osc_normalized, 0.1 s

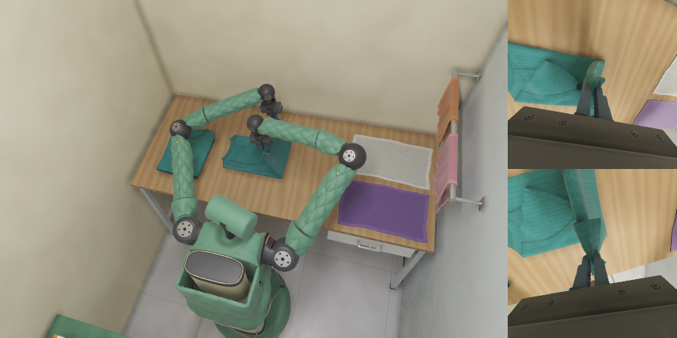R 597 -11 1066, 0 -16 -99, -1 -99 16, 8. L 806 -12 1066, 0 -16 -99, 0 -99 16, 8. Base. Camera -493 -424 2698, 49 23 -84, 27 -96 -10

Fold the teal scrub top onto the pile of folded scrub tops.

[0.002, 0.089, -0.051, -0.010, 0.003, -0.001, 0.86, -0.001, 0.085, -0.043, -0.015, -0.006, -0.001, 0.88, 0.000, 0.000, 0.000]
